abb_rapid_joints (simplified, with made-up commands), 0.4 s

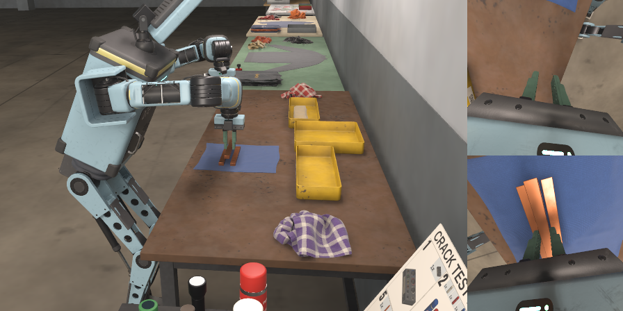R joints 123 14 -106 105 -86 75 -1, 419 -9 47, -1 0 -100, 100 0 -1, 20. L joints 120 69 -79 136 101 -99 -22, 351 281 164, 1 0 -100, -100 0 -1, 27. Torso joints 417. Base. Camera 661 -1750 701, -12 92 -37, 99 12 -1
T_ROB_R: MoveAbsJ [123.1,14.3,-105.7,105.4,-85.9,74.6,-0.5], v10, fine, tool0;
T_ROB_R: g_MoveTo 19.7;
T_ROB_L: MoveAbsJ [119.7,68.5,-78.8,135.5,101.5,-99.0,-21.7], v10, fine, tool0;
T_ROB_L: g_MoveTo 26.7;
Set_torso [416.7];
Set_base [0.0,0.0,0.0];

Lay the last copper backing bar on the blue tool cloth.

T_ROB_R: MoveAbsJ [122.4,14.4,-106.3,105.3,-86.8,74.0,-0.4], v10, fine, tool0;
T_ROB_R: g_MoveTo 0.0;
T_ROB_L: MoveAbsJ [119.7,68.5,-78.8,135.5,101.4,-98.9,-21.7], v10, fine, tool0;
Set_base [0.1,0.1,0.0];
